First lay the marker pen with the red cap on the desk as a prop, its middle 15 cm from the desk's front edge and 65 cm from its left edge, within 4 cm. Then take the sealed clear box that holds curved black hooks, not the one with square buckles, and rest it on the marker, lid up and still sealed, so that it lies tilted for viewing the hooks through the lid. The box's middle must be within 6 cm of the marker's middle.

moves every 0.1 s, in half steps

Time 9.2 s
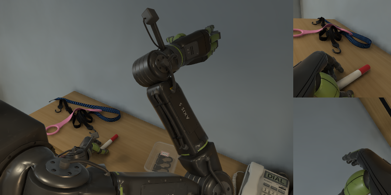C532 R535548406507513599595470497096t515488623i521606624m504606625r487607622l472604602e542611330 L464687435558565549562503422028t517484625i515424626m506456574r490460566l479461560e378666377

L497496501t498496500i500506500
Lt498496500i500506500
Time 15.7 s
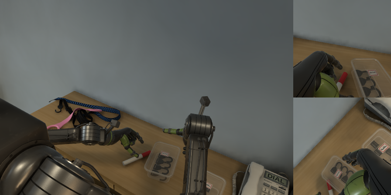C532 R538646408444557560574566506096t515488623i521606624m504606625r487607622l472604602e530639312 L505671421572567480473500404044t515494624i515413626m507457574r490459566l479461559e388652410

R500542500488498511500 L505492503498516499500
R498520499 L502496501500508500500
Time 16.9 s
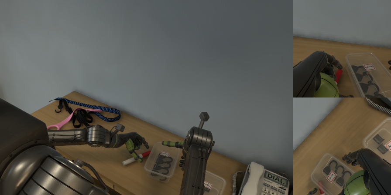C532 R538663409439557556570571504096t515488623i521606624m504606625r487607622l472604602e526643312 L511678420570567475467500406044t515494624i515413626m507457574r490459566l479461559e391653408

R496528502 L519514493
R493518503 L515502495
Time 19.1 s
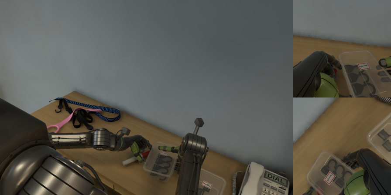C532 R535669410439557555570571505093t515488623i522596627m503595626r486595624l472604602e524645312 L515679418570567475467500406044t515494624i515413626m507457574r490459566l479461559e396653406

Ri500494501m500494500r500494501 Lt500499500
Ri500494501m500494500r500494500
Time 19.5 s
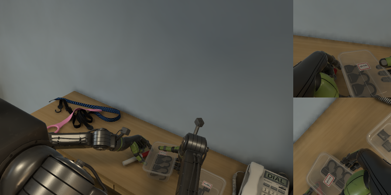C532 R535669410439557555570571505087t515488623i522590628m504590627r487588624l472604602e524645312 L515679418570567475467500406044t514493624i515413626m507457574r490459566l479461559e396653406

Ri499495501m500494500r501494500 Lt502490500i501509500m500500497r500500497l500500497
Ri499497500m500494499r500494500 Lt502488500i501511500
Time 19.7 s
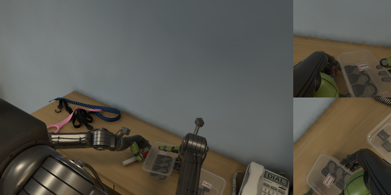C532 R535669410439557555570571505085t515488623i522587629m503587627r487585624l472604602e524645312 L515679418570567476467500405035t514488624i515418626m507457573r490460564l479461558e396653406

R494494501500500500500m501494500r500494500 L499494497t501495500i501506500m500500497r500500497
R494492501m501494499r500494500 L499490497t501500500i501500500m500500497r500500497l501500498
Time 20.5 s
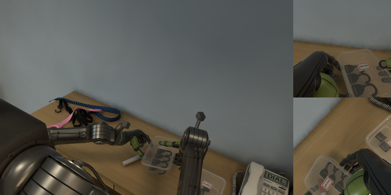C532 R535662410439557555571570505081t515488623i521586628m504580625r487577623l472604602e525644313 L515672419570567476467500405038t512489624i515417625m507457569r490459561l479460556e396651409

R494486501r500498500 L500484496m500500502r500501502
Rr500497500 L500492496l500501502
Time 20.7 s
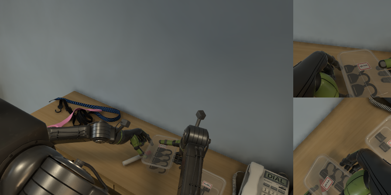C532 R535661410439557555571570505081t515488623i521586628m504580626r487578623l472604602e526643313 L515670418570567476467500406039t512490625i514416625m507457570r490459562l478461556e396651409

Rm500498499 Li501498500m500500502r500500502
hold
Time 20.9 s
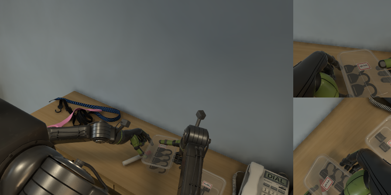C532 R535661410439557555571571505080t515488623i521586628m504580625r487577623l472604602e526643313 L515670418570567476467500406039t512491625i515416625m507457571r490460563l478461558e396651409

R493500500m500497499 L497496498t503501500
R480500502504500505500 L483494501503500502500
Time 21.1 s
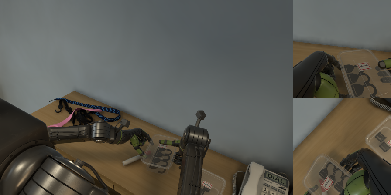C532 R535661410439557555570571505080t515488623i521586628m504579625r487577623l472604602e526643313 L514670418570567476467500406040t513491625i515415625m507457572r490459564l478461558e396651409

R463502503509500508500m500497500 L466492502507500507500
R446506504511500512500i500499500e480520483 L448490503511500512500e469494519
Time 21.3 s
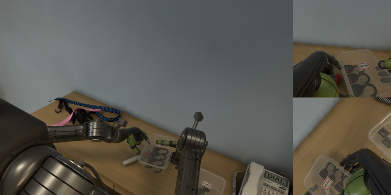C532 R531662411437553557568573508080t515488623i521586628m504578625r487576623l472604602e524645312 L510670419567571478467502406040t513491625i515415625m507457572r490459564l478461558e394651410

R435508506516500515500 L437488506515500514500m500500501e462492523
R429512507518500516500m500497499r500498500 L433490505516500515500e459494519
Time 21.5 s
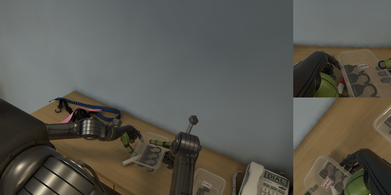C532 R524663412434545560564576512079t515488623i521585628m504578625r487576623l472604602e521648310 L502669421563575483467506406041t513491624i515414625m507457572r490459564l478461558e389650413

R435516506515500517500r500497500 L437496503516500515500e461496513
R452522505510500511500 L456510503511500509500e471498505
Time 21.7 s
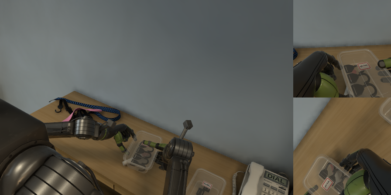C532 R518664412432539563560579516079t515488623i521585628m504577624r487576624l472604602e517651308 L496669421560579487467510406041t513491624i515414625m507457573r490459564l478461558e384650414

R472528504506500506500m500498500 L477522502
R485524502 L491524499
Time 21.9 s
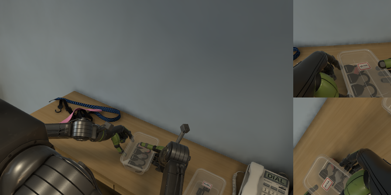C532 R516668413432537563559579517079t515488623i521585628m504577624r487576624l472604602e515653307 L494672422559580488467510406041t512492624i515414625m507457573r490459564l478461558e382650414

R492518502 L497518498
R494514501 L499514497
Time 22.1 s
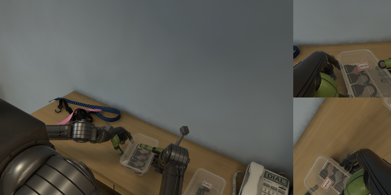C532 R516669413432537563559579517079t515488623i521585628m504577625r487576624l472604602e514653306 L494674422559580488467510406041t513491624i515414625m507457573r490459564l478461558e381650414

R494512498r500497499 L499512497
R494506498 L499508497500500500500
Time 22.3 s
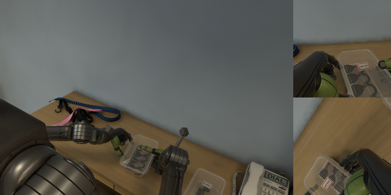C532 R515671413432537563559579517079t515488623i521585628m504577625r487575623l472604602e513654306 L494675422559580488467510406041t513492624i515414625m507457573r490459564l478461558e381651413

Rm500498500 L499502497
Rr500497500
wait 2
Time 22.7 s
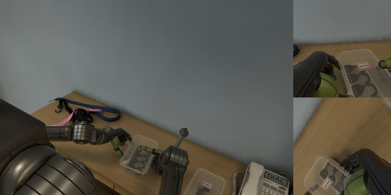C532 R515671413432537563559579517078t515488623i521585628m504577625r487575623l472604602e513654306 L494675422559580488467510406041t513492624i515414625m507457573r490459564l478461558e381651413

Rm500499500r500499500
R497498501t500499500i500501501m500501500r500501500 L499498497
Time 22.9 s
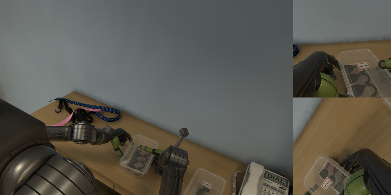C532 R515671413432537563559579517079t515488623i521585628m504577625r487575623l472604602e513654306 L494675422559580488467510406041t513492624i515414625m507457573r490459564l478461558e381651413

R500498500t500497499i500503500m500504500r500504500 L497498498
R504498498t500496499i500505500m500506500r500506499 L493498500
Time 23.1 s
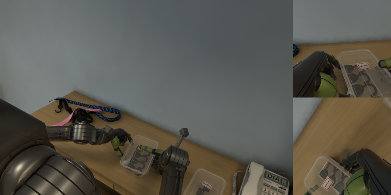C532 R516671413431537563558579517082t515486622i521587629m504579625r487577623l472604602e513654306 L493675422559580488467510406041t514492625i515414625m507457573r490459564l478461558e381651413

R508500495t500498499i500511498m500523500r500519498 L489498503
R512498496t500501500i500513497m500526500r500527499 L486496503t500501500i500499500m500500502r500500502l500500502
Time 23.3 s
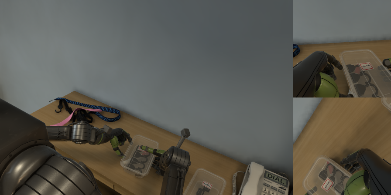C532 R517671412432536563558579517093t515485622i521594628m504591625r487588623l472604602e514654305 L492675422559580488467510406041t515492625i515414625m507457573r490459564l478461558e380651413

R520490494t500502501i500512497m500521500r500525499 L479494503
R528476489t500502501i500510497 L470492507
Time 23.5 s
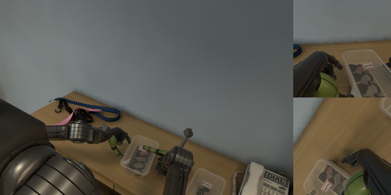C532 R520670411431537563558579517096t515486622i521599626m504605625r487605622l472604602e515653305 L490674423559580488467510406042t515492625i515414625m507457574r490459566l478461560e378651413

R525446483r500504499 L452478508t500501500
R520420475 L441460508e448478522
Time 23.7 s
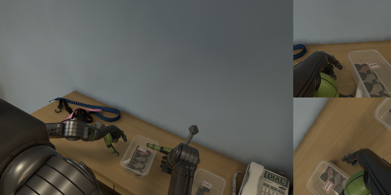C532 R523663409432537563558579517096t515487623i521602625m504606625r487607622l472604602e517651305 L484672424559580488467510406043t515493625i515413625m507457575r490459566l478461560e373650414

R526420455i500503499 L435442506
R537432434 L434430503
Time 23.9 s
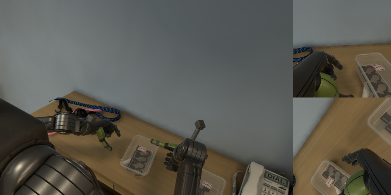C532 R526655403432537563559579517096t515487623i521603625m504606625r487607622l472604602e521648302 L477665425559580488467510406043t515493625i515413625m507457575r490459566l478461560e367647417

R541444424i500503499 L439430499
R539450427 L444438498
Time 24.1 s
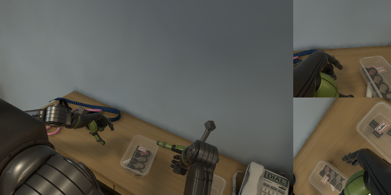C532 R531649395432537563559579517096t515487623i521604625m504606625r487607622l472604602e524645296 L471657425559580488467510406043t515493625i515413625m507457575r490459566l478461560e362644419

R528460444 L458452499
R519472462 L471466501e479478515
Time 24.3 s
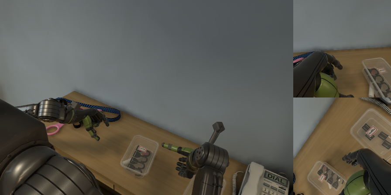C532 R534645389432537563559579517096t515487623i521605625m504606625r487607622l472604602e525642291 L467653425559580488467510406043t515493625i515413625m507457575r490459566l478461560e358641421

R509486482 L483482501
L493494500
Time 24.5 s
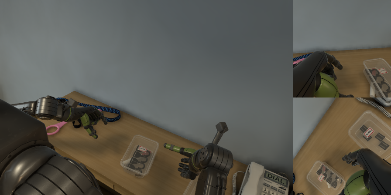C532 R535644388432537563558579517096t515487623i521605625m504606625r487607622l472604602e526641289 L465651425559580488467510406043t515493625i515413625m507457575r490459566l478461560e356639422

hold
hold
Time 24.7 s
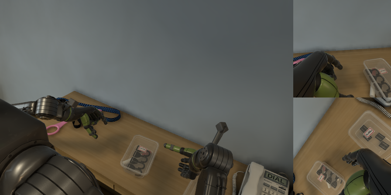C532 R535645388432537563558579517096t515487623i521605625m504606625r487607622l472604602e526641289 L465652425559580488467510406043t515493625i515413625m507457575r490459566l478461560e356639422

hold
hold
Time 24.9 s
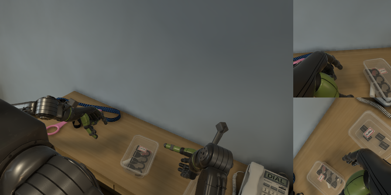C532 R535644388432537563558579517096t515487623i521605625m504606625r487607622l472604602e526641289 L465652425559580488467510406043t515493625i515413625m507457575r490459566l478461560e356639422

hold
hold
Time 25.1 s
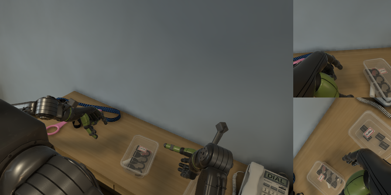C532 R535644388432537563558579517096t515487623i521605625m504606625r487607622l472604602e526641289 L465652425559580488467510406043t515493625i515413625m507457575r490459566l478461560e356639422

hold
hold
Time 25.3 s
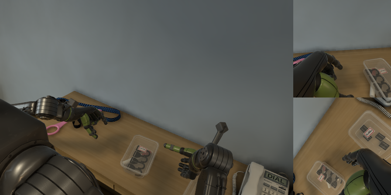C532 R535645388432537563558579517096t515487623i521605625m504606625r487607622l472604602e526641289 L465652425559580488467510406043t515493625i515413625m507457575r490459566l478461560e356639422

done
